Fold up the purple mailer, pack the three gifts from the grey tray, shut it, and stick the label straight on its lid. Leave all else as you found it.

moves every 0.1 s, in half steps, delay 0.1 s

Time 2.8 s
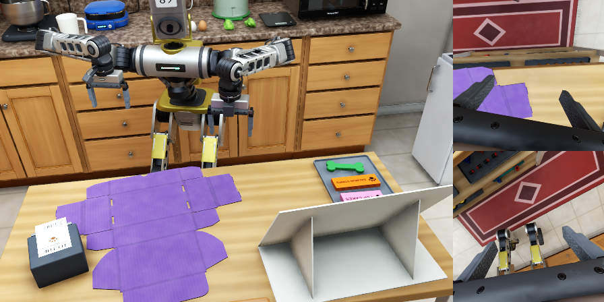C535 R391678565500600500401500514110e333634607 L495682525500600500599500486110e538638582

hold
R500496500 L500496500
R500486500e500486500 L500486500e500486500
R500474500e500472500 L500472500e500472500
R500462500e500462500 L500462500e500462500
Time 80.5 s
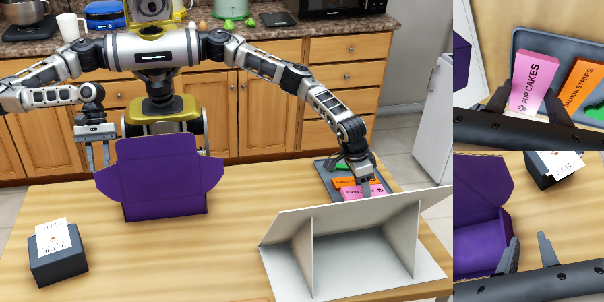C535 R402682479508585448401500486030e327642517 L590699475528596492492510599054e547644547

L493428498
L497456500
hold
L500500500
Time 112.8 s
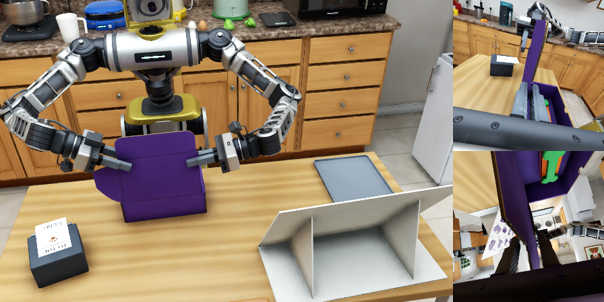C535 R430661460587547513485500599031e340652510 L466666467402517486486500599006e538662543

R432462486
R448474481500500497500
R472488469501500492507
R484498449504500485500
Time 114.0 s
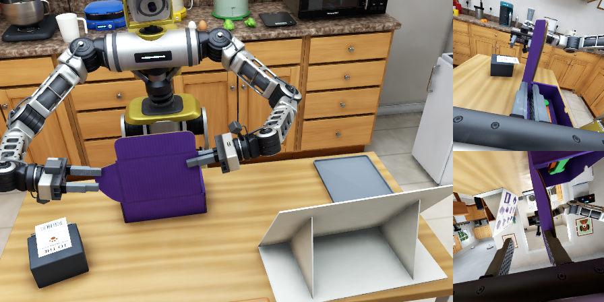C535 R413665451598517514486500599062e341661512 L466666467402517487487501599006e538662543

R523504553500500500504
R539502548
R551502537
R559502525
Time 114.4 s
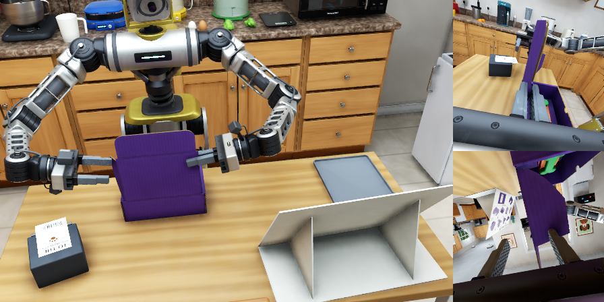C535 R420665460598517513486500599066e336664517 L466666467402517488488501599006e538662543

R558502517501498502483
R547500512
R528500504500500500473
R514500499
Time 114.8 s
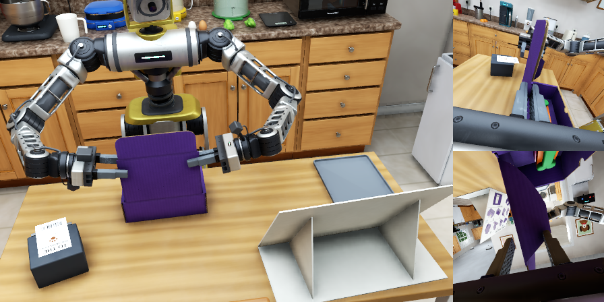C535 R429666462598517514485500599025e339666516 L466666466402517486486500599006e538662543

R506500495498500501490
R504500492498500501476
R504500495
hold
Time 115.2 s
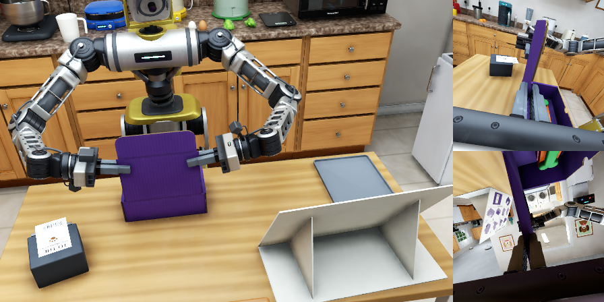C535 R430666461597517515485500599006e341665515 L466666466402517487487500599006e538662543

hold
hold
R502500509492502499500 L497500510490496497500e512498513
R500500520479502496500 L494502519479496496500e519502526
R497504530469504496500e468508527 L492504529469498496500e521508534
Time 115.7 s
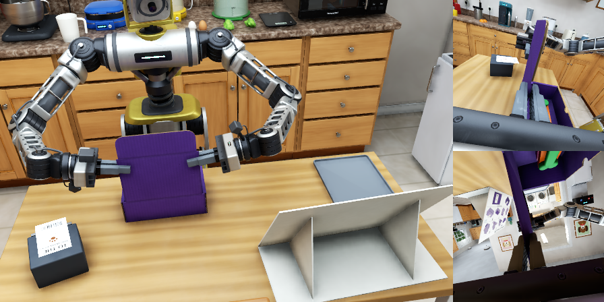C535 R430666462597517515484505599006e339666516 L466666468403517486487505599006e540662546

R495506534465504494500 L492506533465498494500
R497508535462502493500 L492510536464498495500
R497512535462502493500 L492512536461498495500
R495514534462502493500 L491514534461498495500
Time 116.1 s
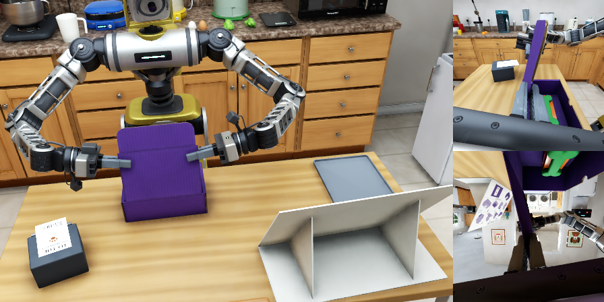C535 R429667470598517510485531594006e333669523 L465667475403517481487531594006e544665554

R497518532462502493500 L492518533462498496500
R497520532462504493500 L493520530462498496500
R497522530462504493500 L493522530462498496500
R498522527465502494500 L493522528466498495500
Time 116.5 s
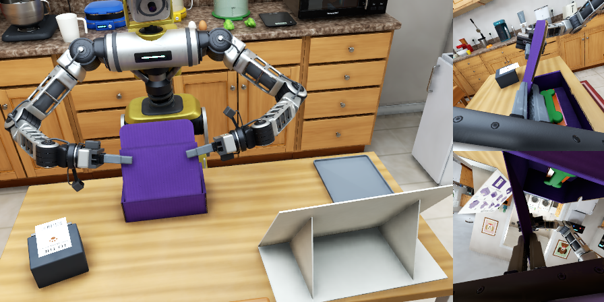C535 R428671477599515505487557581006e329673531 L464671482404515477489557581006e546669562

R498520521471502494500 L495520524472498496536
R500512510484502495500 L498522521483498498500
L508520521493498500527
R500502500 L540512517
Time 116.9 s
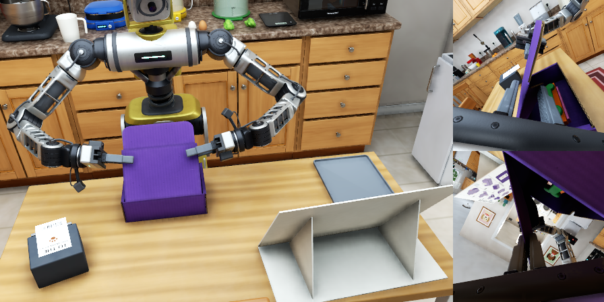C535 R427674481599513502489571570006e328675535 L464675488404513474490571570045e547671568

L567500509
L562492506503498498500
L541488501505496496504
L519474498508492491500
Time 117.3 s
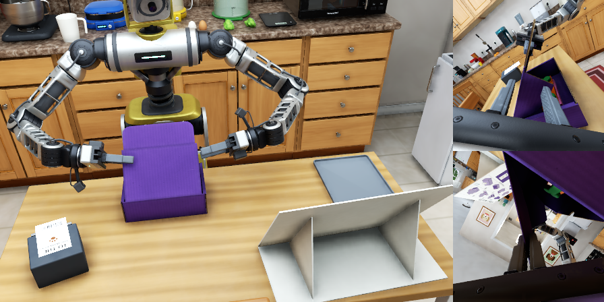C535 R427674481599513502489571570006e328675535 L476675490405514472490570571049e551667574

L506460495514488485500
L501450492518484481500
L500442490520482480504
L500440493520482477500
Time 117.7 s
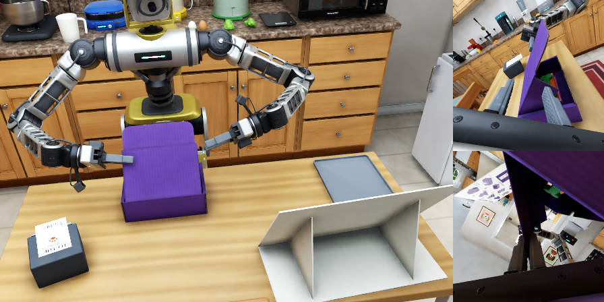C535 R427674481599513502489571570006e328675535 L477666488410528466490563577053e555656573

L500442493520480477500
L495446494523480478500
L488452491523482478505
L474468489523484478500
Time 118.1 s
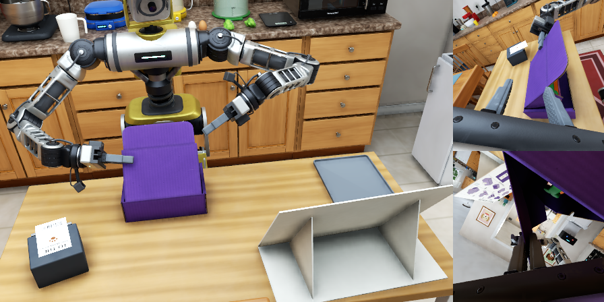C535 R427674481599513502489571570006e328675535 L476654487422549460489553584058e556646566

L459486489522486476503
L446498488524488475500e464472412
L438506487524488475503
L436510488524488475500
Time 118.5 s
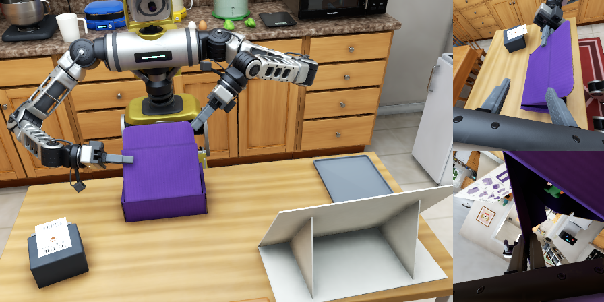C535 R427674481599513502489571570006e328675535 L467651485437568463489540591064e548641547

L436510488525490476503
L436508488525490476500
L436510491525490474503
L436508491524490475500
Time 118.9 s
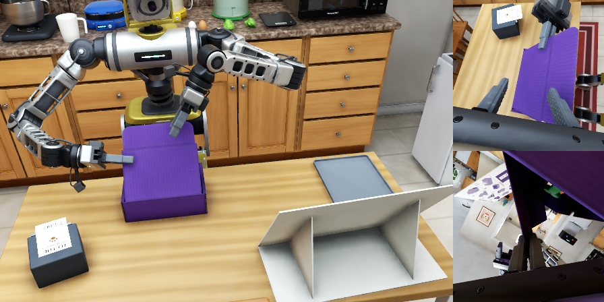C535 R427674481599513502489571570006e328675535 L453653482454585473488525596070e532633529

L440506490522490476500
L464504495514494485500
hold
L502500499
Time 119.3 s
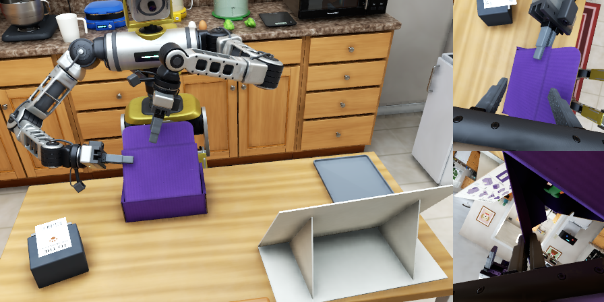C535 R427674481599513502489571570006e328675535 L442654481469593482486514598070e520628521

hold
L498502501
L498512517
L495526534501502502500
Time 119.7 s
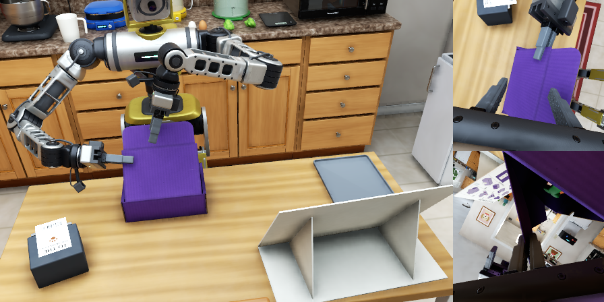C535 R427674481599513502489571570006e328675535 L442655482468593482486514598070e521629522

L495536536
L497542530500502500500
L497548520
R500498497503502498500 L499556508
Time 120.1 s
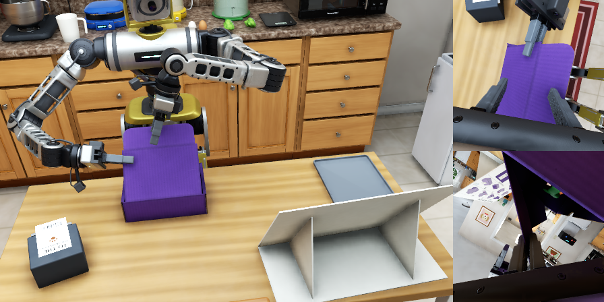C535 R427675481599513503489572569006e328675536 L442662488467593482487514598069e524633523

L501556494
R500496497 L502554483
L505546474
R501498502500500497500 L504538469
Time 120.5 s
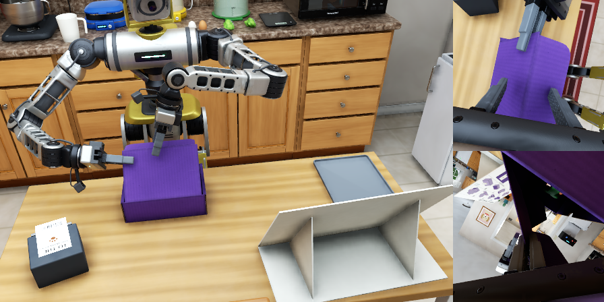C535 R427675481599513502489571569006e328675535 L442672487467593483487513598070e524639524

R500504507492500496500 L504534475494500499500
R500512513484500495500 L502532486490500497500
R499518518475498494500 L500532497488500497500
R498524521472498493500 L500534503486498498500
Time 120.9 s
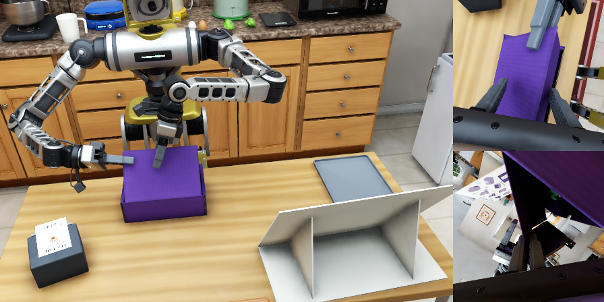C535 R427677482599512500491578562006e327677539 L442678484468593480487517598070e524641524

R498524521472496493500 L500534503484498499500
R500524520472496493500 L501532504483500498500
R499524518472496493500 L500530507485500496500
R499522516476496495500 L499526508489500498500
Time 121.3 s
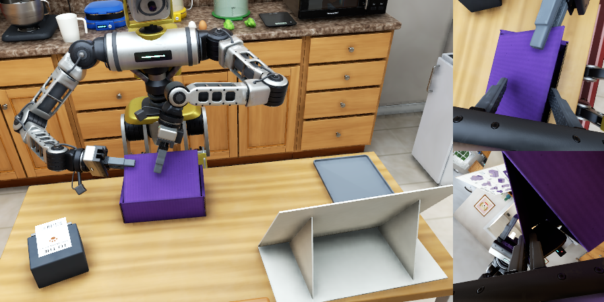C535 R426682485600509497493590543006e328682545 L442685486469591471488526596070e526645526

R500514510486496495500 L501516504492500499500
hold
hold
hold
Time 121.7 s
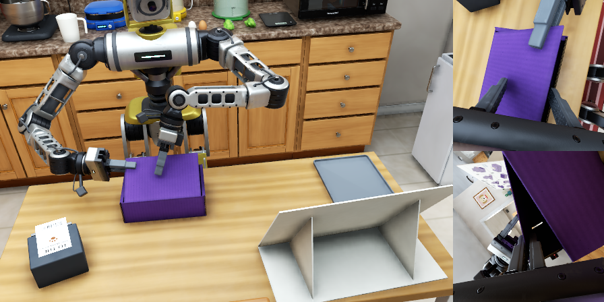C535 R426684486600508497494593535006e329684546 L442688487470589467488530595070e527646527

L497486532510502500500e503486498
R499500506500498497518 L492472566520504503500e507482500
R496504501500502497500 L494476552516504501500e504486499
R485506494500506497507
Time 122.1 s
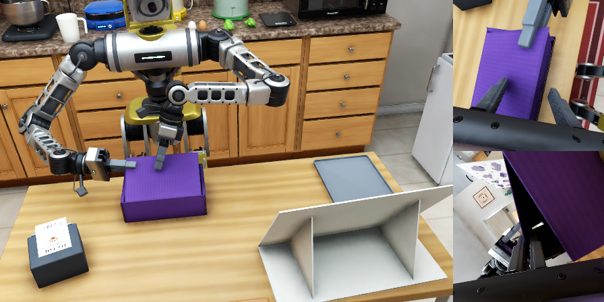C535 R426684487600507497495593535024e329684547 L441684496468592476489522597070e528643526

R454502489502506499500 L500500503
R426496488498504501500e464474522 L498504501
R421488492491510504500e454464529 L498514507508500501500
R431480492483518508500 L497524512515500504500
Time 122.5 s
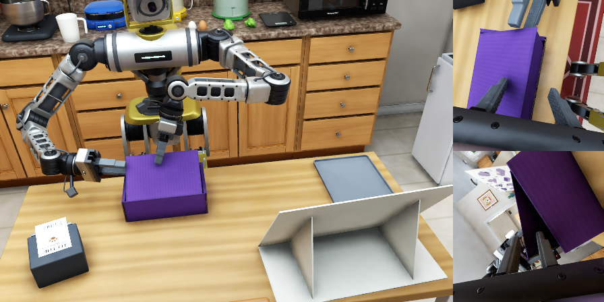C535 R415684485599507493496594535027e322679552 L441684497469592477490521597070e527644526

R444476495480524510500 L497532512520500503500
R452472496478526511503 L497530510520500503500
R455472497477528512500e473474553 L499530508520502503500
R459474496478526511500e483484553 L499528506518502501500
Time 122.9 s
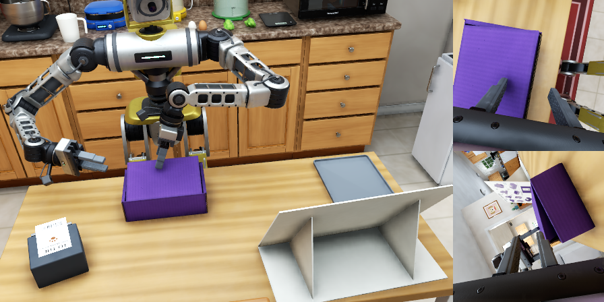C535 R403678484596512473493598521030e314672563 L440690499466594490489507599070e527647527

R474484499486516508500 L500526503511500502500
R492494499 L500526500
L502518499
hold
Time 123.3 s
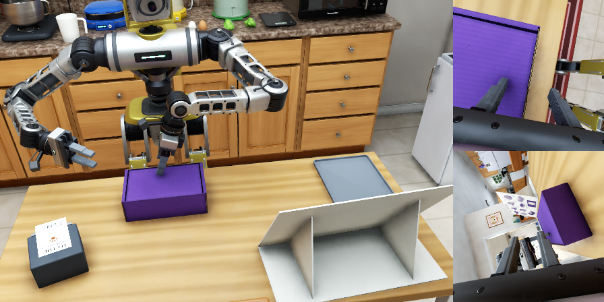C535 R398675484592514463490599513030e312670567 L440694500465594495490501599069e527649527

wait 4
R500502497
hold
hold
hold
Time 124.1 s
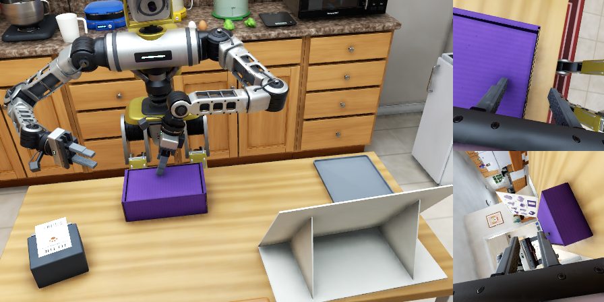C535 R398676484592514463490599513030e312670567 L440694500465594495490502599069e527649527

R493502490515502494500 L500474500
R487502482530504487500 L504440495505500496486
R486500481535504486500 L510436470504498489500
R487500482536504488500 L522458446504498479480
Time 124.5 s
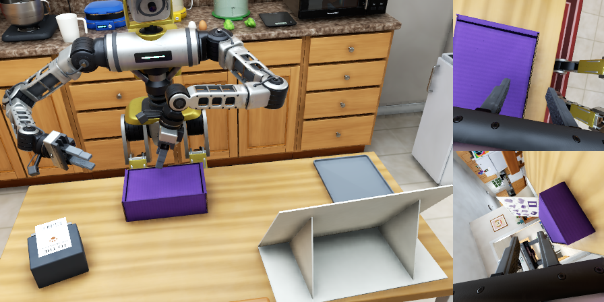C535 R396676481592514464498595530030e312669565 L441685497469595497489500599055e525644525

R487502482536504488500 L527470432505498476500
R487504482535506486500 L527474432502496476485
R487502482535506486500 L527474432502496476500
R487502482536504488500 L525474436502498476500
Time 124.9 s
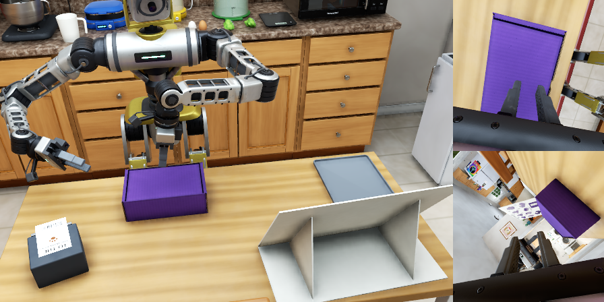C535 R393676477592514464508583555030e311666562 L447679482486599499487499599026e516636519

R486500481536504488500 L515484461
R487500482535504486500 L506494488499500496500
R488502484535504486500
R487502482535504486500 L500502500
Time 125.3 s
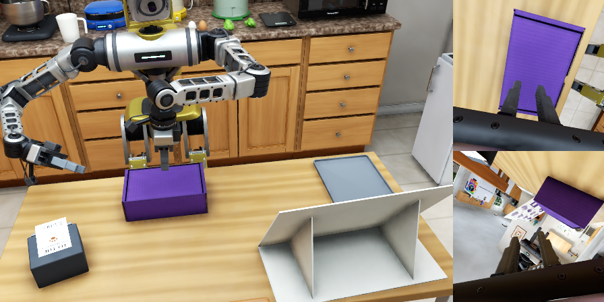C535 R390677473593515465518565574030e310664558 L449677478493600499487500599026e512633518

R486500481535504486500
R487500482536504488500
R487502482536506488500
R487502482535506486500 L500500500
